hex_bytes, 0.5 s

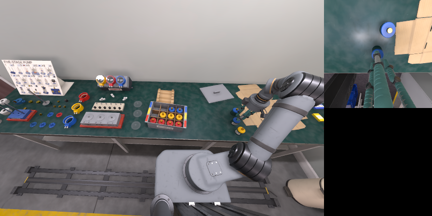R 564 672 398, 0 100 -1, 72 1 70, 36. Base. Head 0 54. Camera 765, 0 81 58, 100 0 0

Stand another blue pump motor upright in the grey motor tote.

8008058F4800800800FFF800800800800800
